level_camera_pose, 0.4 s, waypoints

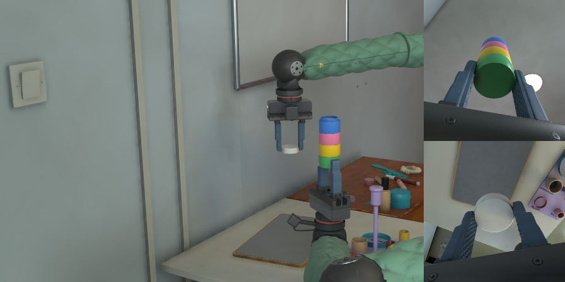R 186 438 1742, -1 100 0, 100 1 4, 46. L 245 412 1474, 0 -100 0, 33 0 -94, 44. Camera 717, -1 23 97, 100 4 0
R547610686499600500600501504046 L561603619500400500533500406044

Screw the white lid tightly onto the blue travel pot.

R552585663500600501578500563040 L561603619501400500480500402039
